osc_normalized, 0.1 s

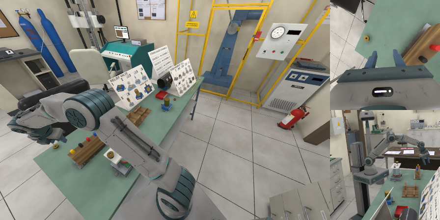R 610 376 1001, 32 4 -94, -45 -87 -19, 46. Base. Camera -8 101 1528, 61 -44 -66, -59 -81 0

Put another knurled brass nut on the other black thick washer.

[0.077, 0.063, -0.034, -0.036, -0.033, 0.101, 0.14, 0.000, 0.000, 0.000]
